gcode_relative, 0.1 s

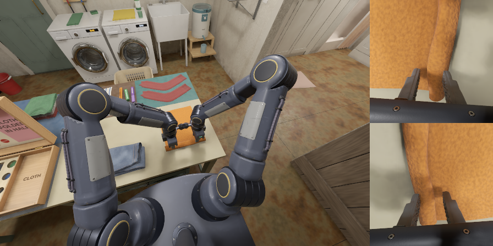R 386 -189 850, 0 0 -100, 100 0 0, 36. L 385 -44 850, 0 0 -100, -100 0 0, 36. Base. Head -16 56. Camera 42 -21 1556, 54 -16 -83, -28 -96 0

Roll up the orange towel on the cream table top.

T1 G91 G1 X2.2 Y0.0 Z-0.4
T2 G91 G1 X2.3 Y0.1 Z-0.3
